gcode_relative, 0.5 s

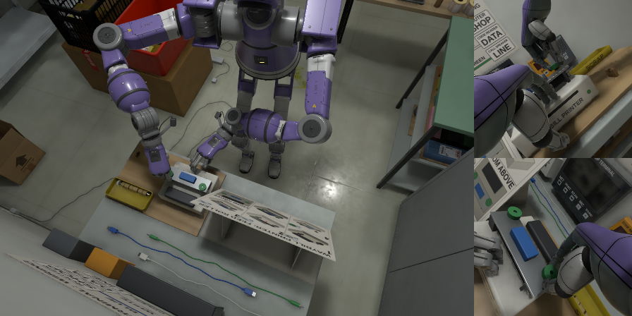R 525 -241 110, -1 0 -100, 92 39 -1, 11, tips 15 29 124, 16 65 125, 7 44 64, -10 42 57. L 447 -152 52, 45 -26 -85, -73 43 -52, 60, tips 15 -10 124, 24 -85 125, 7 -85 125, -10 -40 66. Base. Camera 887 151 1086, -43 -15 -89, -22 97 -6

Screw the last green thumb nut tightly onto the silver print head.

T1 G91 G1 X0.0 Y0.0 Z0.0 A-0.3 B-0.2 C-51.2 S0.0
T2 G91 G1 X0.0 Y0.0 Z0.0 A0.0 B0.0 C0.0 S59.5
T2 M100 (middle) -1.1 -0.3 0.0
